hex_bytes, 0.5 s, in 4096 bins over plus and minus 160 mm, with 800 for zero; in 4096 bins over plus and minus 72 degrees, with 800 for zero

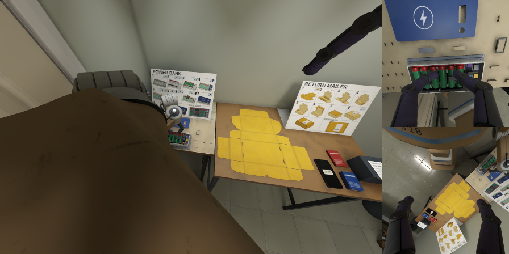R 202 84 105, 0 100 0, -50 0 87, 126, tips 0 -74 146, 0 74 147. L -97 629 445, 0 100 -1, 99 0 -16, 29, tips 0 23 146, 0 -22 146. Base. Head 60 52. Camera 684, 0 79 61, 100 0 0

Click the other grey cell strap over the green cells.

7FE805801800800800000800800800800800800A135E48237F680D828C3B800800800800800800800800800800800
